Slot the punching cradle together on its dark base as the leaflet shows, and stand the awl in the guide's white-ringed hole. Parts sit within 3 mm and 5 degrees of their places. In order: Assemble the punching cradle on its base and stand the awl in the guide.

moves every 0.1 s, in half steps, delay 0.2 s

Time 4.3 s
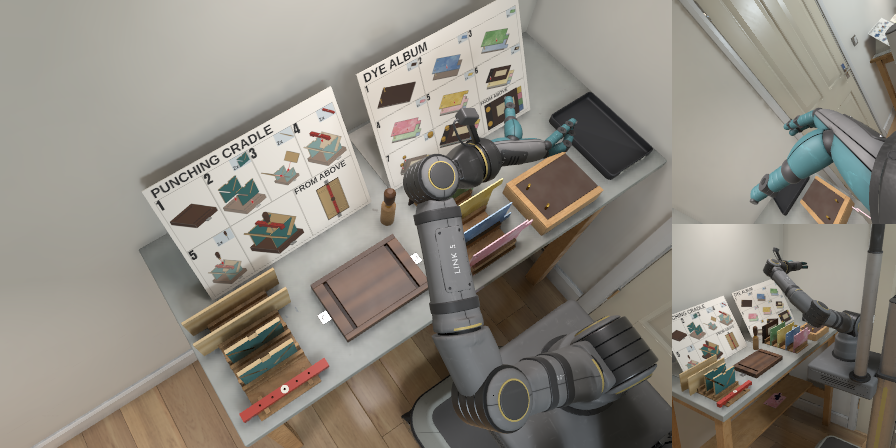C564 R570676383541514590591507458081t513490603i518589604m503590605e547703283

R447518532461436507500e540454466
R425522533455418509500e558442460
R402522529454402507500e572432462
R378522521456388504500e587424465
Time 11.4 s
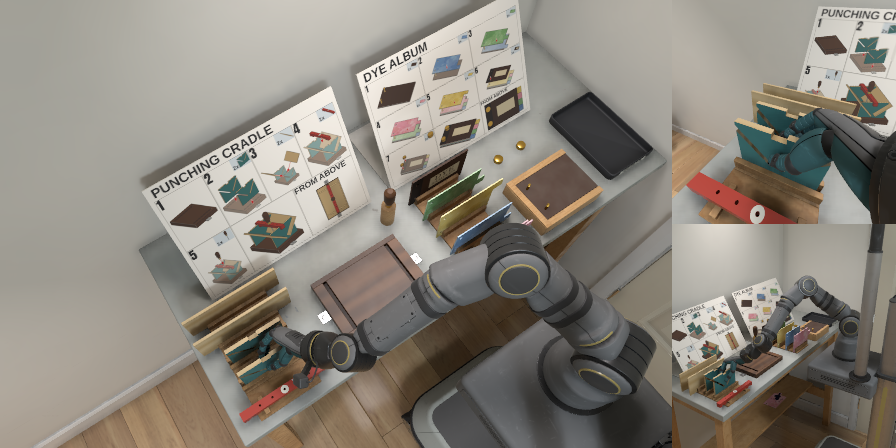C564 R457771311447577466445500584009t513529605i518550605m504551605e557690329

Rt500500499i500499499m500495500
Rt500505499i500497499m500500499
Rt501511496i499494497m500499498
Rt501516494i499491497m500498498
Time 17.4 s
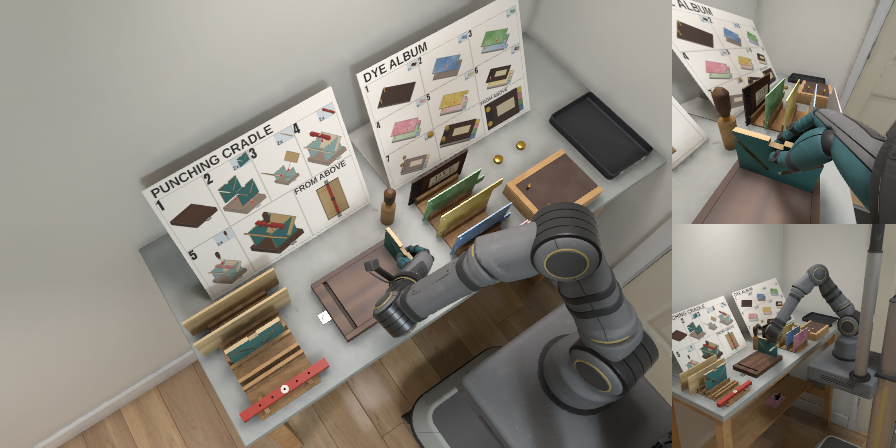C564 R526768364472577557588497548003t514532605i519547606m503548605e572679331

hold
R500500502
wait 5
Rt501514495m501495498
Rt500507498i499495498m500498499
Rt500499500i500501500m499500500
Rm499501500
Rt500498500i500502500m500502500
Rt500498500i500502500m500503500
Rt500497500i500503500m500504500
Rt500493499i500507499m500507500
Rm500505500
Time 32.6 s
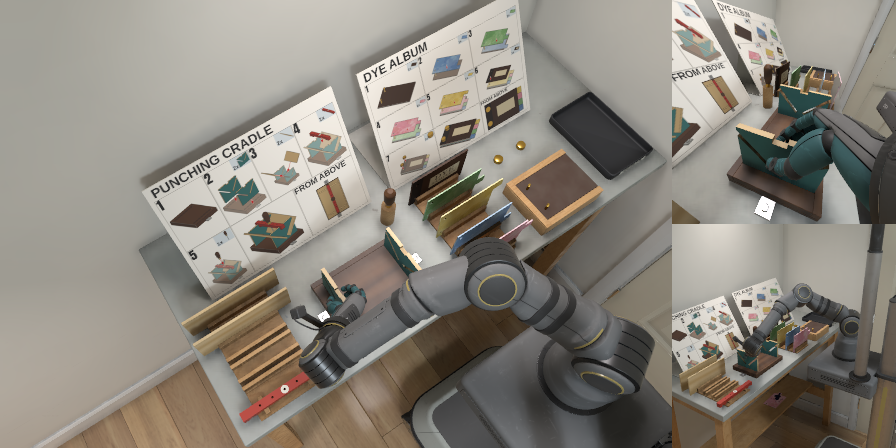C564 R492766343467578553585500553020t513523604i518555606m504556605e552695326

R442452507500444502500
R422482509500426502500
R414498508500418502500
R410506511500416502500
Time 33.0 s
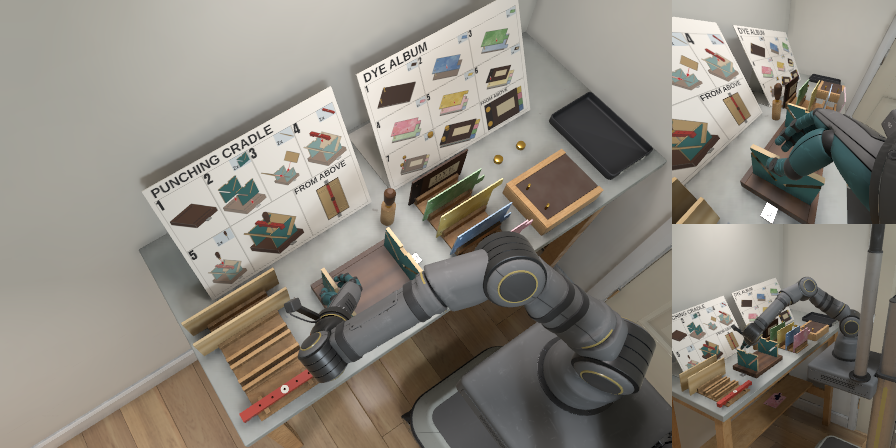C564 R486754343458578546574500568020t513523604i518555606m504556605e556689326

R408510509500414502500
R409512511500414502500
R409512511500412502500
R407512512498412502500
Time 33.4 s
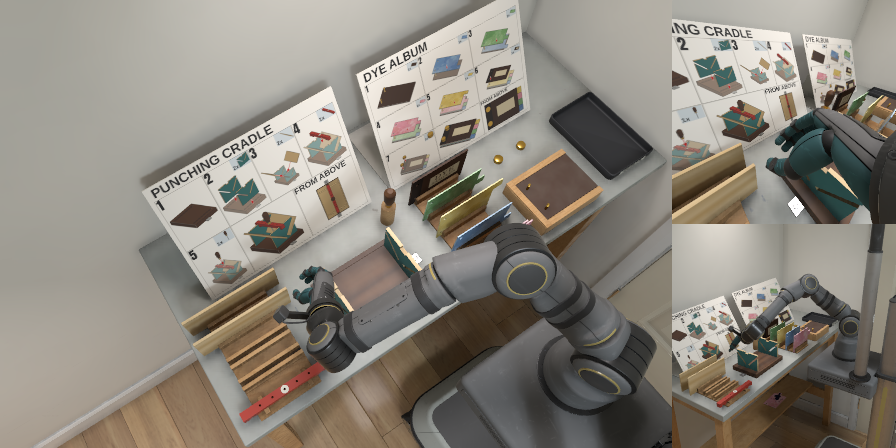C564 R470755343441578522535500594020t513523604i518556606m504556605e559689330

R405512512498412502500
R405512512498414502500
R407512512499416504500
R416510510499424504500
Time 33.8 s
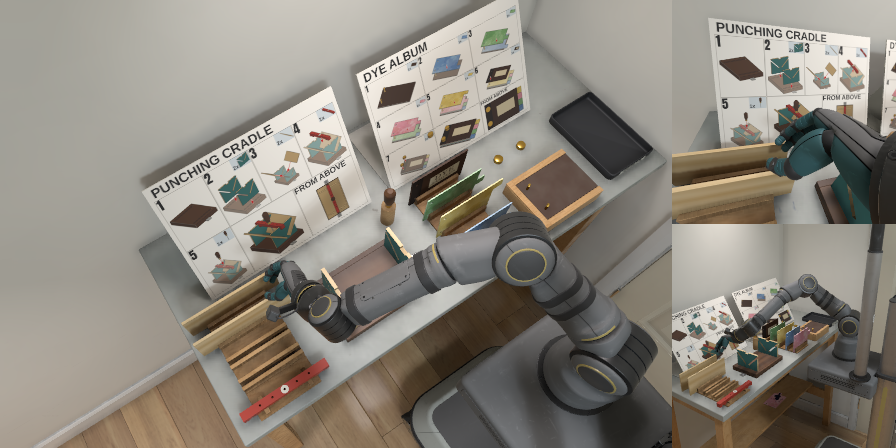C564 R454757344438578492488501599020t513523604i518556606m504556605e560692336

R432506509499438504500
R457502508501462504500
hold
hold
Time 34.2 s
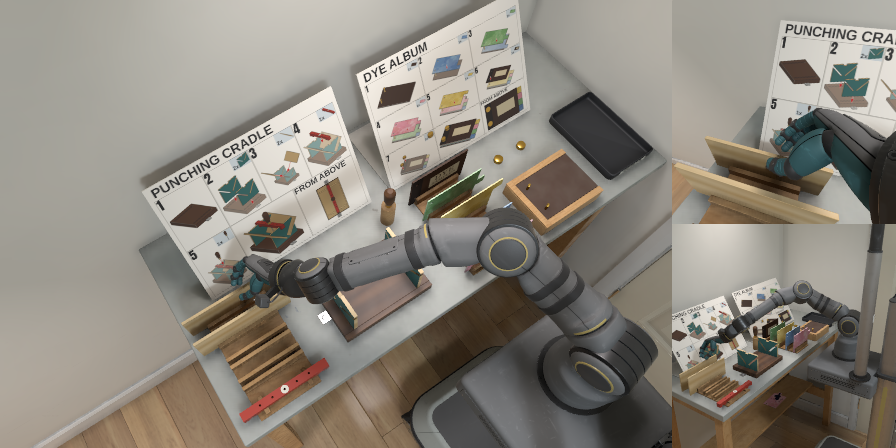C564 R441759344446577468450501586020t513523604i518556606m504556605e557702341

R500498502498498502500
hold
hold
R498518498
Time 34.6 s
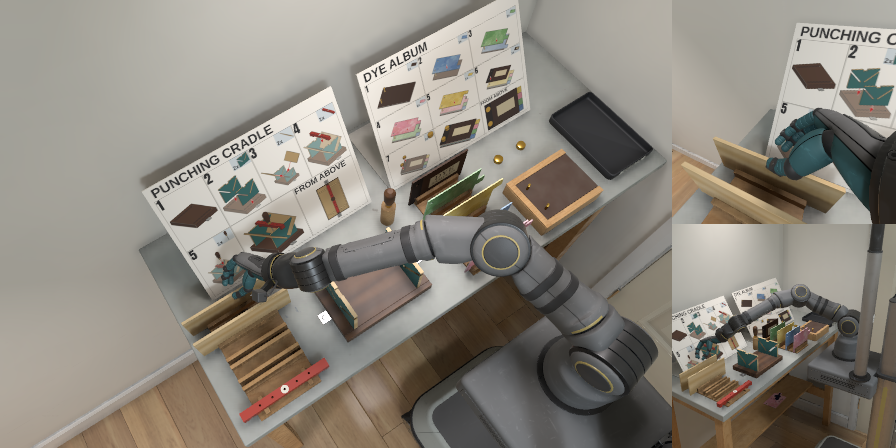C564 R440759344446577465445500584020t513523604i518556606m504556605e557703342

R493536497
R491554494
R489560494
R489560494
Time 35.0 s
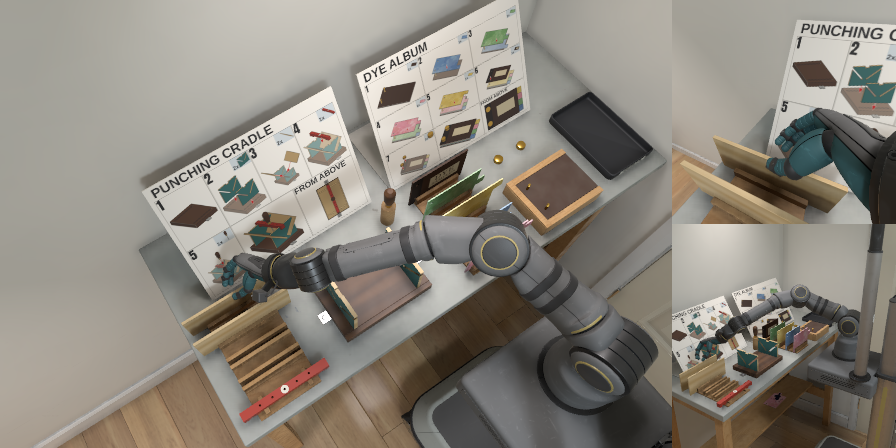C564 R439762344446577465445500584020t513523604i518556606m504556605e555706342

R491552496
R493536497
hold
hold
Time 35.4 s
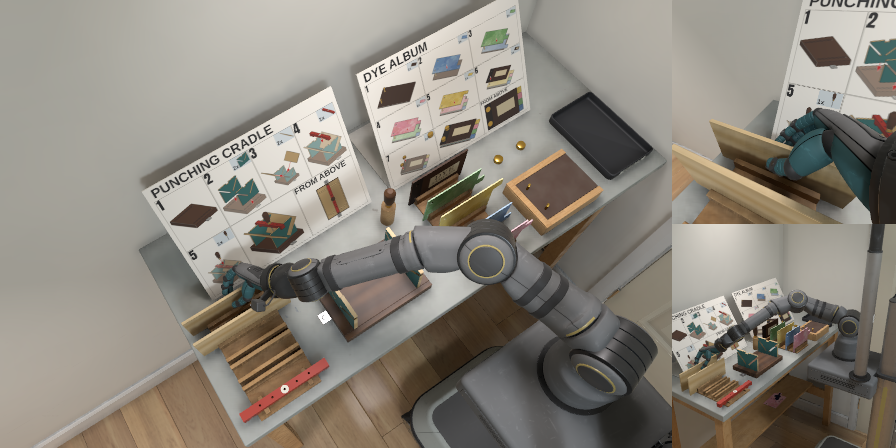C564 R437772343446577465445500584020t513523604i518556606m504556605e552711340

hold
hold
Rt500505500i500494500m500495500
hold
Ri500494500m500495500
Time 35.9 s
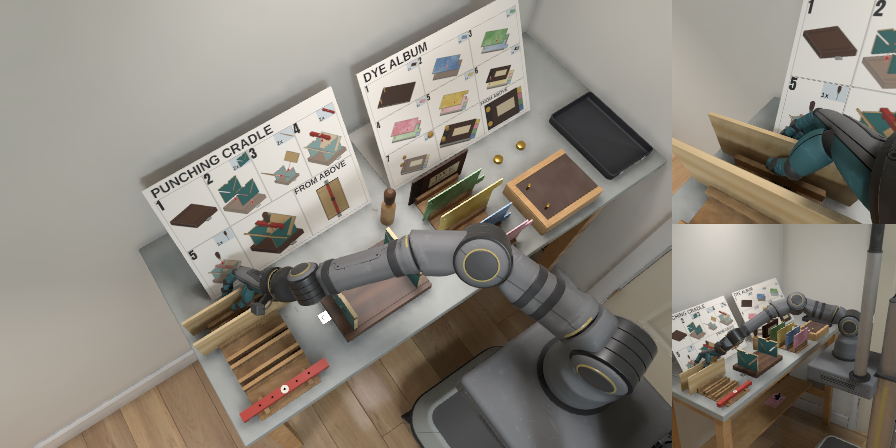C564 R437773343446577465445500584019t513524604i518555606m504555605e552711340

Rt500504500i500494499m500494499
Rt500504501i500494500m500494500
Rt500504500i500494500m500495500
Rt500504500i500495500m500495500
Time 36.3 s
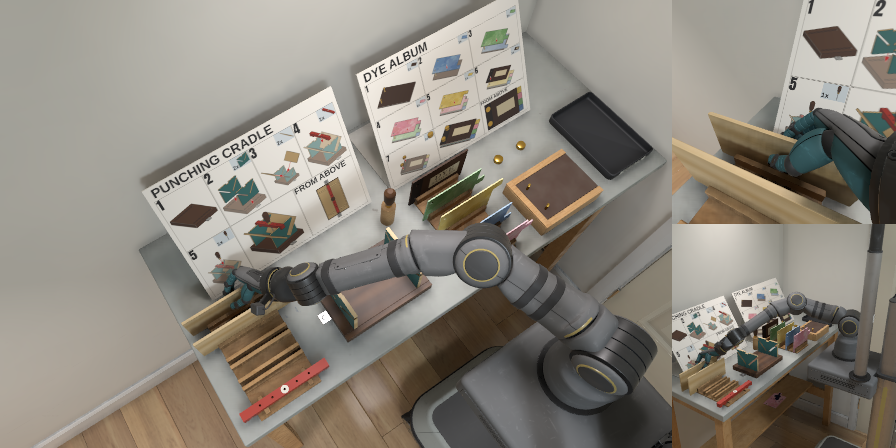C564 R437773343446577465445500584006t513529604i518547605m504548605e552711340

Rt500503499i500497499m500499499
Rt500509497i499495497m500498498
Rt501514495i499493496m500497498
Rt501515494i499491496m500496498
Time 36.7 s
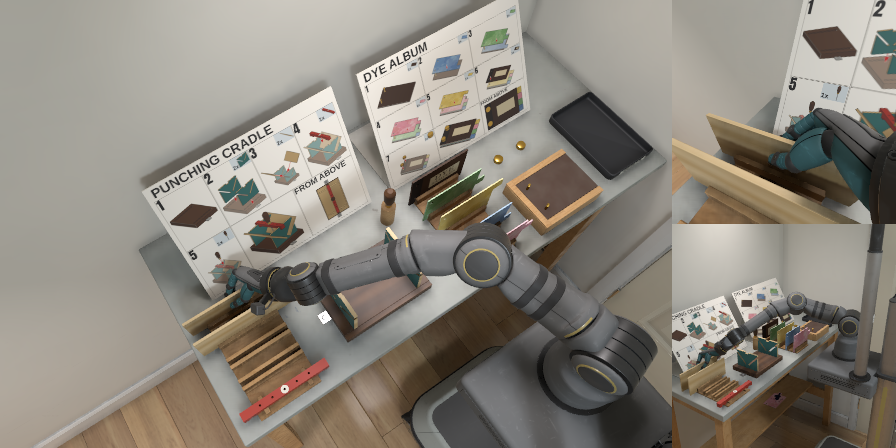C564 R437773343446577465445500584003t513530605i518545606m504546605e552711340

hold
hold
R502470502t501513495
R502442502e514480508
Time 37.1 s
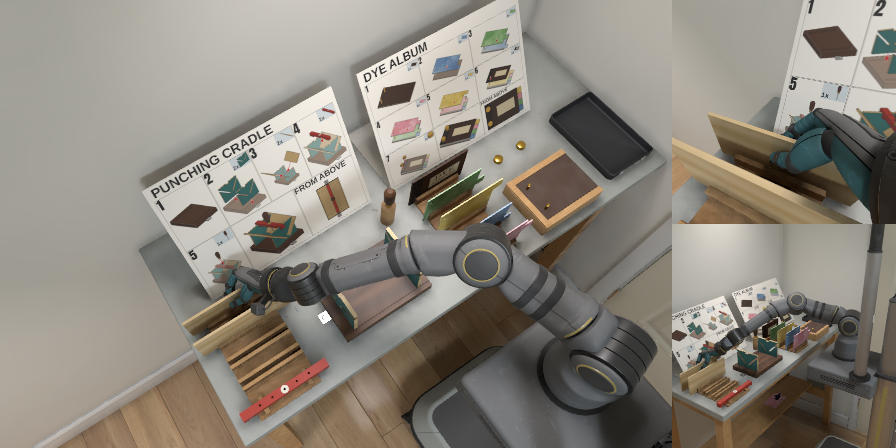C564 R437774343446577465445500584001t513531604i518545605m504546605e552711340

R502404502
R505382503
R514368510495500497500
R531372523489500494500
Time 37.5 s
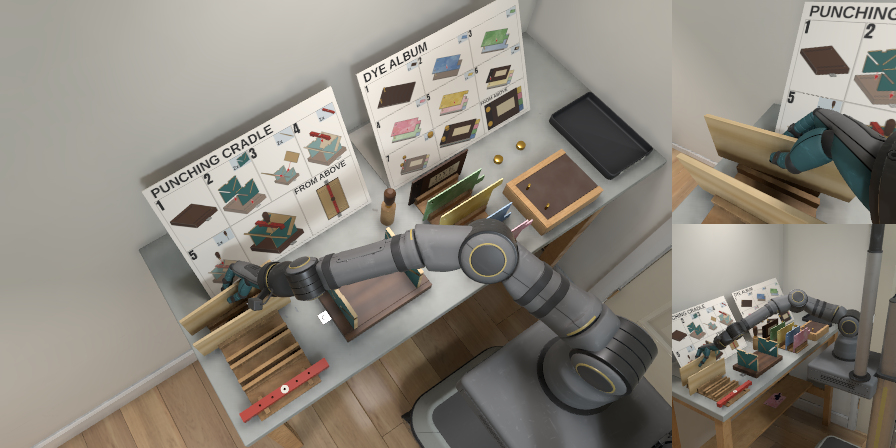C564 R437762343446577465445500584001t513531604i518545605m504546605e554707341

R564402545477500486500
R592440568468498480500
R616474584460498473500
R625496590456498472500
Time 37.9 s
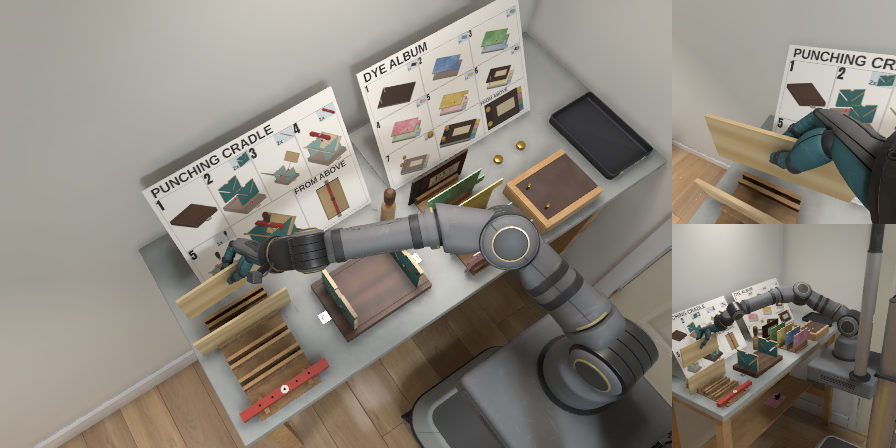C564 R445745349450576458446511584001t513531604i518545605m504546605e562701346

R629506591454498470500
R629510591454498470500
R630512593454498470500
R629514591454498470500
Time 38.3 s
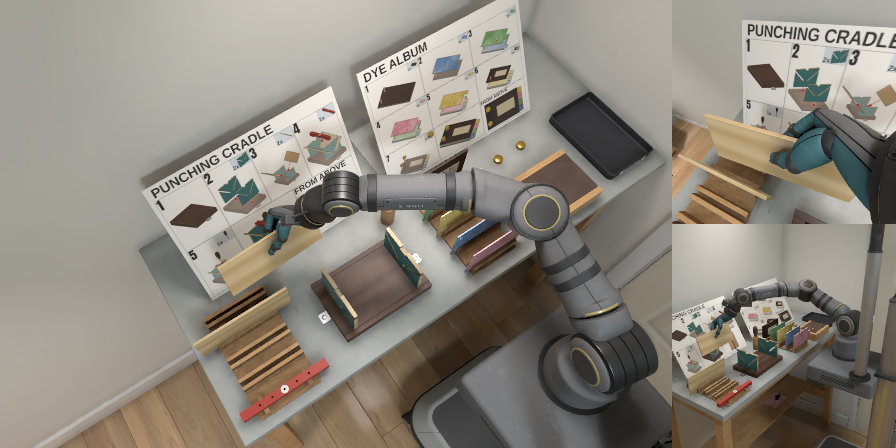C564 R465744363463571440450539577001t512532604i518545605m504546605e575704357

R627520588456498472500
R618528575458498473500
R592540546470500481500
R562548515
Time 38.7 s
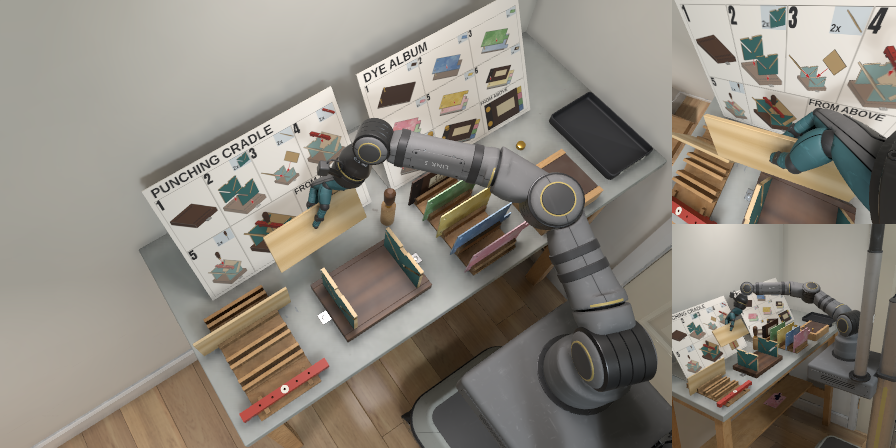C564 R485746376473559424457564564001t512532604i518545605m504546605e583710363

R532540498493500493500t502512496m500495497
hold
R506508497
hold
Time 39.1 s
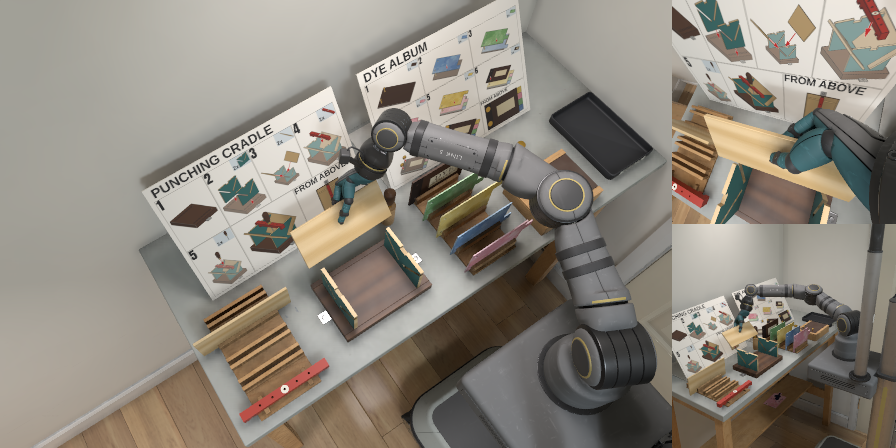C564 R493753378476554419461571559001t513531604i518545605m503546605e587713365

R502500500
hold
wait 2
R500500500
hold
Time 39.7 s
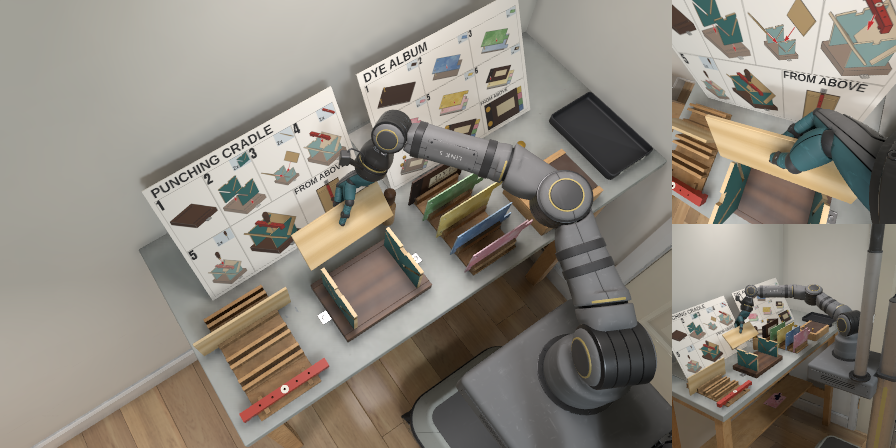C564 R493753378476554419461571559001t513531604i518545605m503546605e587713365

hold
R501506496504506499500
R502512489508510499500
R504512489
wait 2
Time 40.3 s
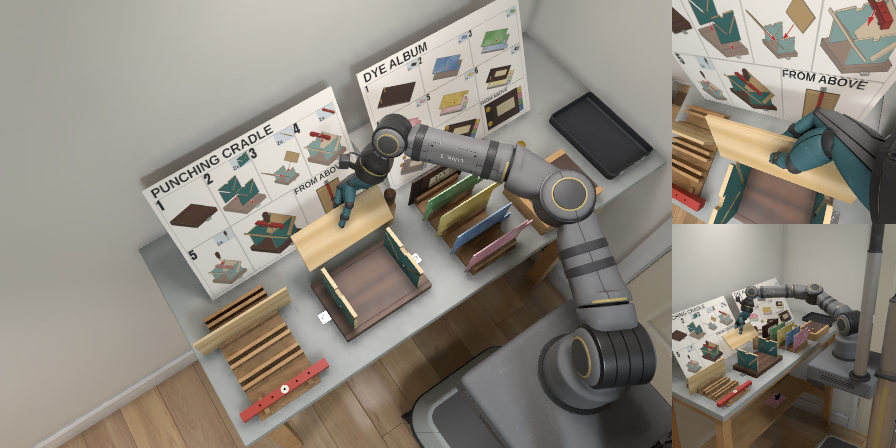C564 R493755376474556422464569562001t513531604i518545605m503546605e589711365

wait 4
R502498500
hold
hold
hold
R502500498
R504502497
R505504495498500500500
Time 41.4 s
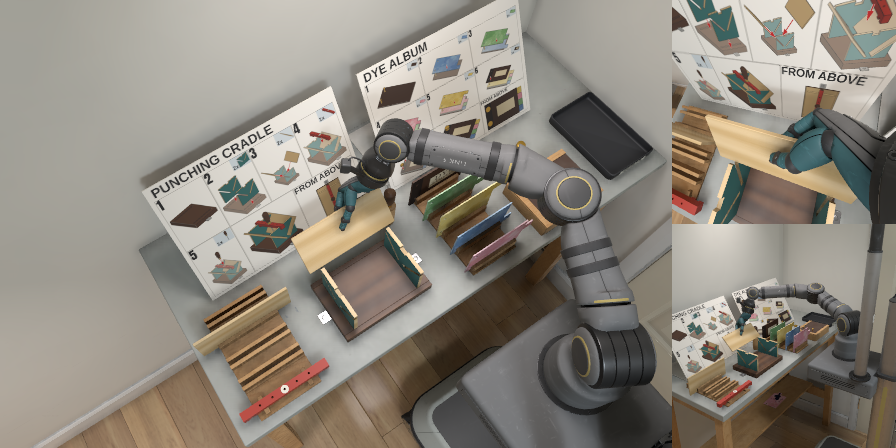C564 R493755376473557422464569563001t513531604i518545605m503546605e590711365

R507506495
R507504493
R507502493
R505500493
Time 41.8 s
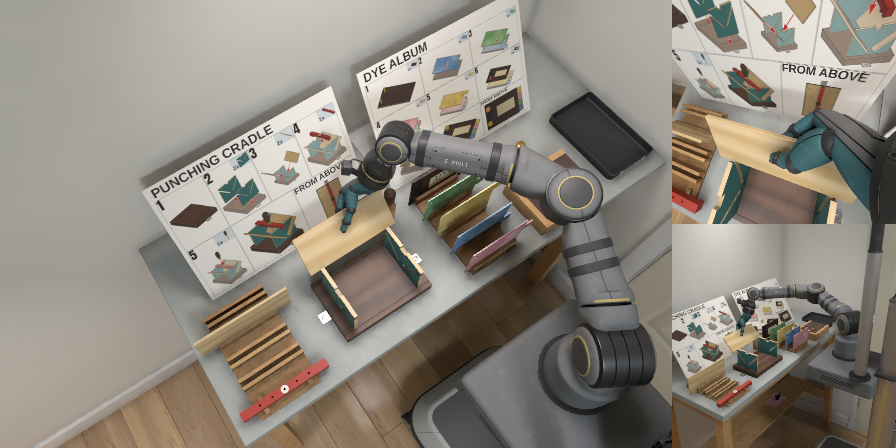C564 R494756375473556422464570562001t513531604i518545605m503546605e591711365

R505502493
R507506493
R507510493
R505508495
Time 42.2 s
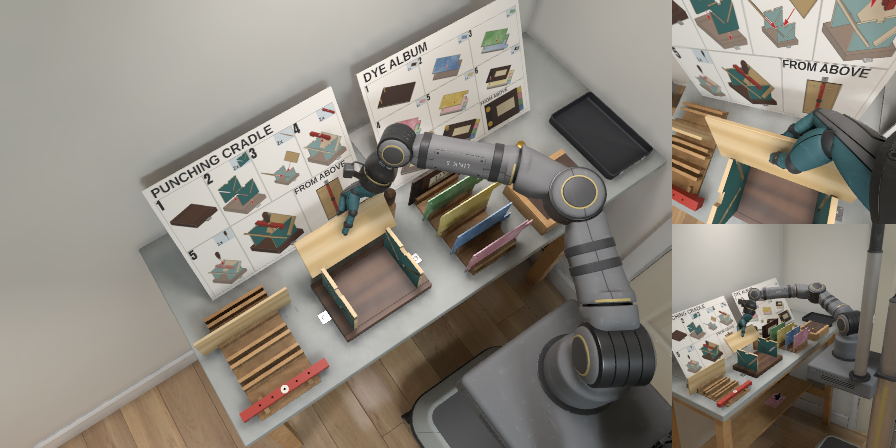C564 R495757374473556422464570562001t513531604i518545605m503546605e593711366

R504506497
hold
hold
hold
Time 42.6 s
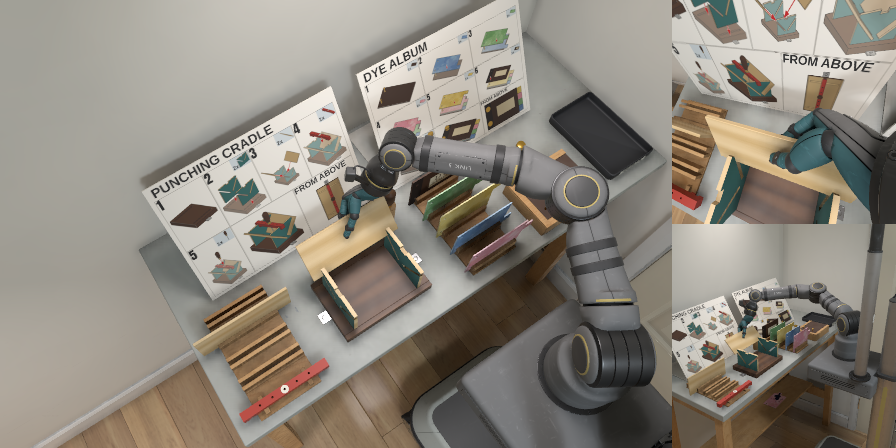C564 R496758373473556422464570562001t513531604i518545605m503546605e594711366

R508512490
R514524479500500498500
R523536469
R524540465
R524540467498500498500
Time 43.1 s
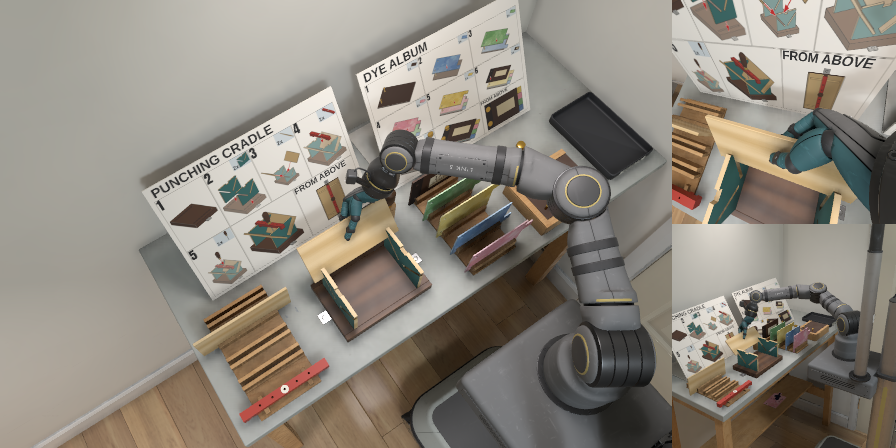C564 R497760371474556422464570562001t513531604i518545605m503546605e596711366

R523538469
R517532474
R515524481i499490496m501496499
R508512488
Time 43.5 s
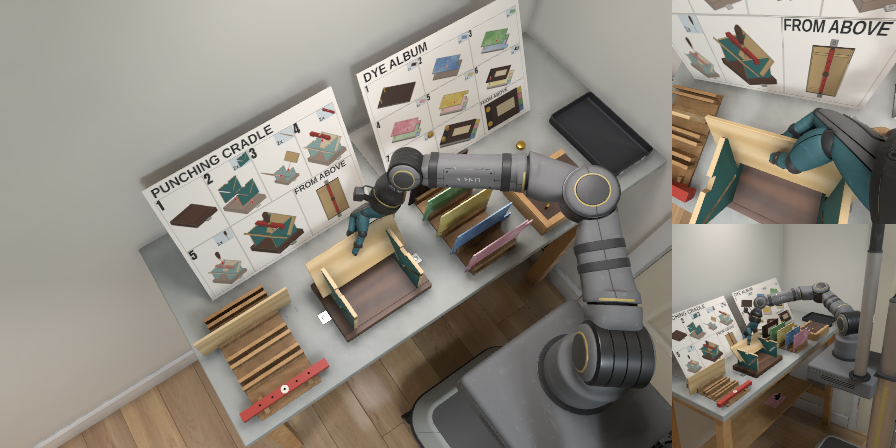C564 R500767366474556421465571562001t513531604i518545605m503546605e600712367

R505506495
hold
R502500500
hold
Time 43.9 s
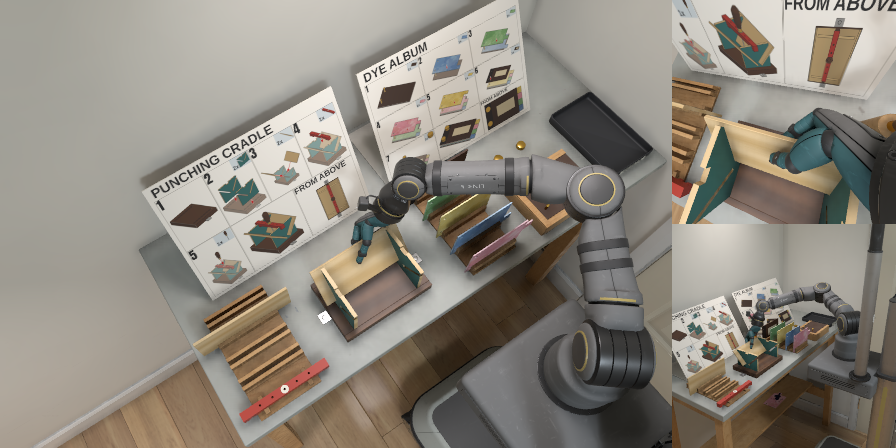C564 R502769364474556421465571562001t513531604i518544605m504546605e601712367

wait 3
Rt501507498i500495498m500498499
Rt501500500i500499500m500499500
Rt500499500i500501500m500501500
Rt500498500i500502500m500502500
Rt500498500i500502500m500503500
Rt500498500i500503500m500503500
Rt500493500i500509500m500508500
